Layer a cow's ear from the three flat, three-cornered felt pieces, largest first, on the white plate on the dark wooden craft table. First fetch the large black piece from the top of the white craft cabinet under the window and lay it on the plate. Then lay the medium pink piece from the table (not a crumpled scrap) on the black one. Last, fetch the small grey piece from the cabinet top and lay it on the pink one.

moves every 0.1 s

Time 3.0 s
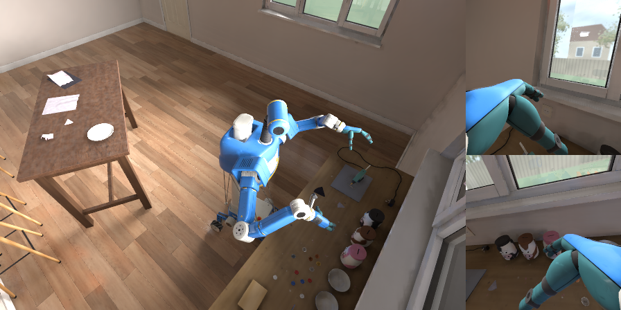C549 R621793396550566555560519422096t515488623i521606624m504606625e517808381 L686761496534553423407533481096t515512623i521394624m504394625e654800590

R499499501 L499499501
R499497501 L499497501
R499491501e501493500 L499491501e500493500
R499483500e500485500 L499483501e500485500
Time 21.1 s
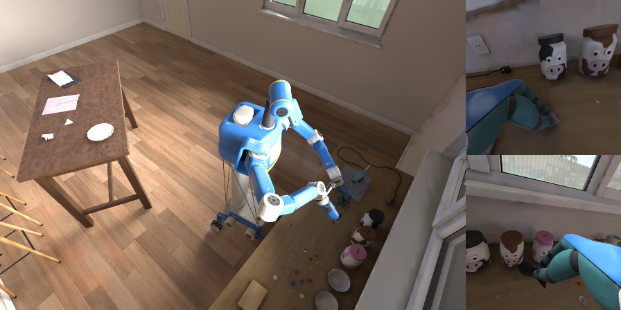C549 R639804402547587513526500403000t517538626i517553626m506544568e542738379 L674846445486587452403499526000t516465626i516444626m506457574e643809557

Lt499492499i501507499
Lt498491499
Lt498491499i500505499
Lt498495498i500503499
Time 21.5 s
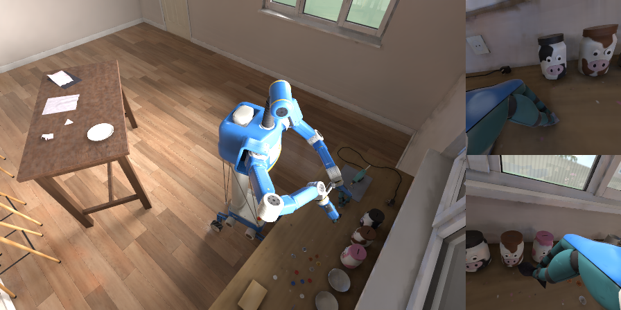C549 R639804402547587513526500403000t517538626i517553626m506544568e542738379 L674846445486587452403499526000t517462626i517447626m506457574e643809557

Lt500484494i502514495m500500499
Lt501474489i504523490m500500497
Lt502466485i506528486
Lt502465485i506528485m500500497
Lm500500497
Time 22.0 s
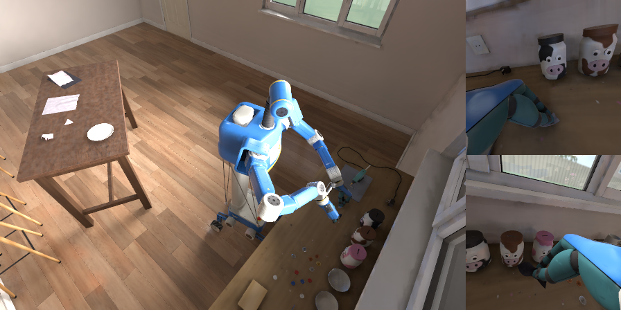C549 R639804402547587513526500403000t517538626i517553626m506544568e542738379 L674846444486587452403499526000t517462626i517449626m506457571e643809557

Lm500500497
Lm500500497
L501500501t501470487i505526487m500500497
L501489501t501475490i504521490m500500497
L501476501t500479493i503518493m500500497
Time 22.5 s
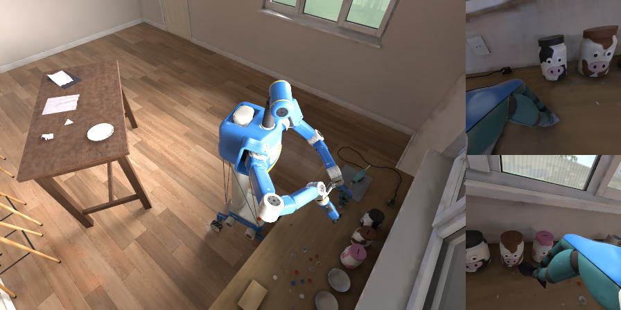C549 R640805402547587513526500403000t517538626i517553626m506544568e542738379 L674843444486587453403499526000t517461626i517447626m506456566e643809557

L500466501t500484495i502514495m500500497
L499463502t499489497i501509497m500499498
L499461503t498490497i500507498m500499500
L501463506500498500500t499490497m500500502e512485499
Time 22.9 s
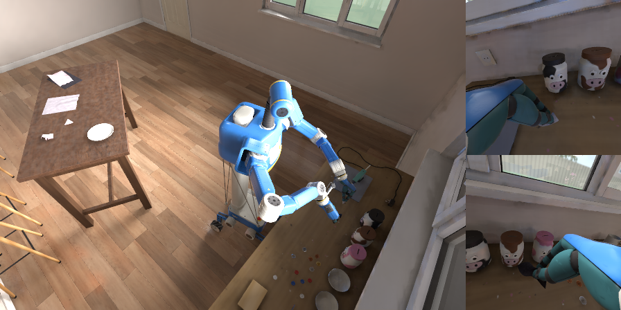C549 R640805402547587513526500403000t517538626i517553626m506544568e542738379 L674828445486587453403499525000t516461626i516447626m506456564e647804557

L505467515500494500500m500500503
L508470526500491500500m500500503
L511474536500487500500
L512478543501485499500
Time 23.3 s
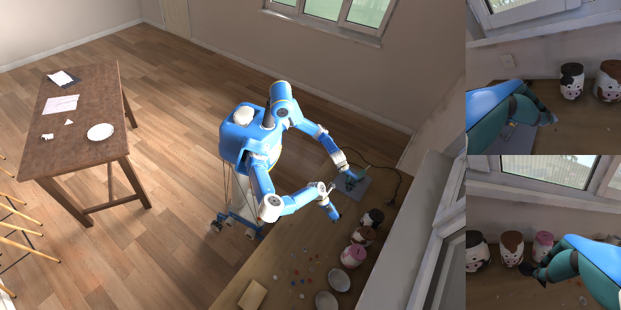C549 R640805402547587513526500403000t517538626i517553626m506544568e542738379 L678816457494587451400499510000t516461626i516447626m506456567e650800562

L513480546501483499500
L514480544501483500500e501492523
L514481544501483500500i501509497e501490522
L513482541501485499500t500489497e500491520
